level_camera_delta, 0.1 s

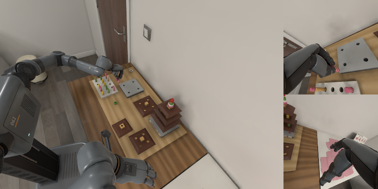R 7 570 104, 0 100 -1, 100 -1 -6, 96, tips 17 -13 122, 29 106 123, 6 107 125, -18 107 121. L -135 750 783, 0 100 1, -62 1 -78, 5, tips 16 -33 124, 24 -54 125, 6 -56 124, -13 -41 62. Base. Camera 1664, 4 77 64, 100 -5 0

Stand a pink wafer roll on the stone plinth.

R500500500 L534498512500504499495t501494498i500504499m500503499r500500499
